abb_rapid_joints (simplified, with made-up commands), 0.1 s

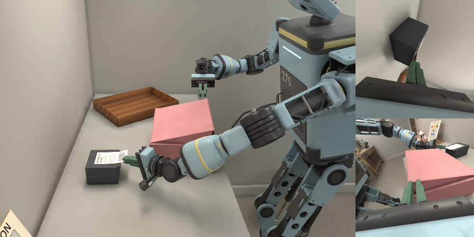R joints 23 57 -18 108 -57 62 -69, 396 -223 192, 11 94 -32, 99 -14 -6, 9. L joints 86 23 -125 52 -92 -30 112, 708 160 87, 79 -57 -20, 25 1 97, 0. Torso joints 501. Base. Camera 606 1121 713, -7 -90 -43, -100 6 4
T_ROB_R: MoveAbsJ [23.0,56.9,-17.9,108.2,-56.9,62.3,-69.0], v10, fine, tool0;
T_ROB_R: g_MoveTo 8.8;
T_ROB_L: MoveAbsJ [86.2,23.5,-124.8,51.8,-91.6,-30.3,111.8], v10, fine, tool0;
T_ROB_L: g_MoveTo 0.1;
Set_torso [500.7];
Set_base [0.0,0.0,0.0];

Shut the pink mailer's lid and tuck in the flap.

T_ROB_R: MoveAbsJ [38.3,58.5,-29.9,116.0,-75.2,59.1,-44.8], v800, fine, tool0;
T_ROB_R: g_MoveTo 9.4;
T_ROB_L: MoveAbsJ [86.2,23.7,-124.7,52.1,-91.3,-30.2,111.4], v20, fine, tool0;
T_ROB_L: g_MoveTo 0.0;
Set_base [-0.1,0.0,0.0];
